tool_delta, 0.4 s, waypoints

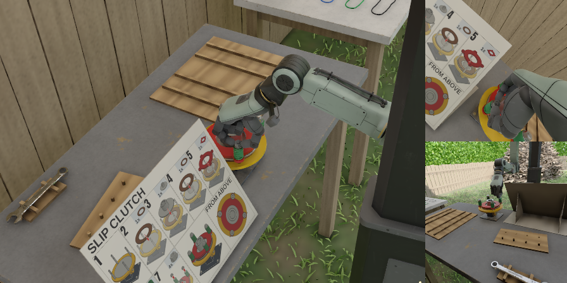R -1 1006 1038, 0 100 -1, -93 0 36, 6, tips 22 37 129, 24 72 131, 8 52 83, -14 49 74. Base. Camera 1149, -4 69 72, 100 6 0

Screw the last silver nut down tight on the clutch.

R499498499500500553494t501508497i501492496m500500499r500500499 B500500500
